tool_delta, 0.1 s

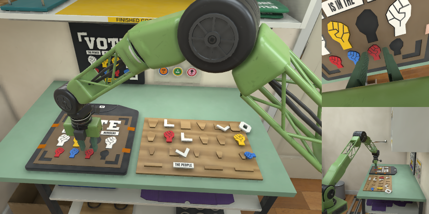R -250 611 538, 0 100 0, 100 0 -6, 35. Base. Camera 648, 1 61 80, 100 -2 0

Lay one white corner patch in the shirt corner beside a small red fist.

R507521484500500484518 B500500500
